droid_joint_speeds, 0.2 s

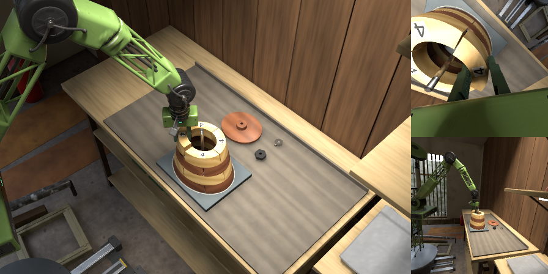R joints 4 35 112 0 33 110, 784 -50 182, 0 0 -100, -91 41 0, 34. Torso joints 706. Base. Camera 430 -975 1372, 28 58 -77, 89 -45 -2

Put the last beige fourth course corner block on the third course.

[0.01, 0.02, 0.01, 0.02, -0.06, -0.03, 0.81, 0.000, 0.000, 0.000, 0.00]
